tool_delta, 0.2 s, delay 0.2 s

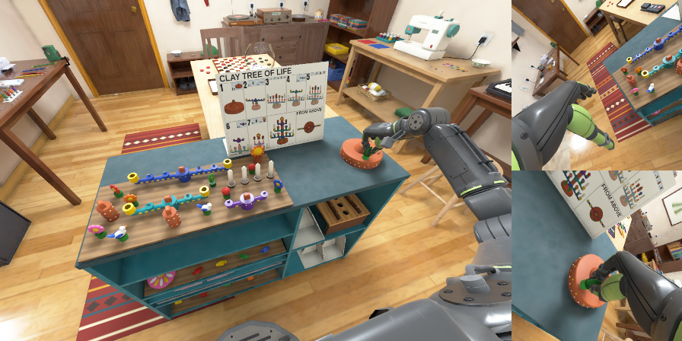R 405 461 560, 18 97 15, -47 -5 88, 0, tips 15 37 125, 23 53 126, 6 52 125, -10 43 56, -22 42 51. L -486 270 138, -1 100 1, 30 1 -95, 96, tips 15 12 123, 21 -106 124, 4 -106 125, -13 -107 122, -28 -104 102. Base. Camera 535, 0 71 71, 100 0 0

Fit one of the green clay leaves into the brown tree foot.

R502500504t505515495i498487495m500496498r500499500l501499501 L500500500
